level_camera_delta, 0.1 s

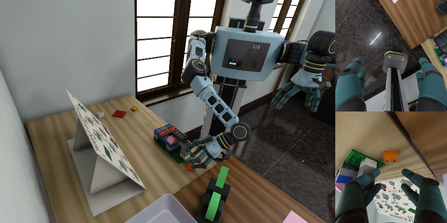R 142 559 552, -72 70 3, -5 0 -100, 44, tips 19 -30 131, 19 30 131, -19 30 131, -19 -30 131. L 493 312 605, 0 100 1, -100 0 -1, 112, tips 19 66 131, 19 -66 131, -19 -66 131, -19 66 131. Base. Camera 624, 4 53 85, 100 -8 0

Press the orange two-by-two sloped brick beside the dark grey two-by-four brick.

R498517499500500500484t500504499i500491498m500491498r500508499 L500500500 B500500500
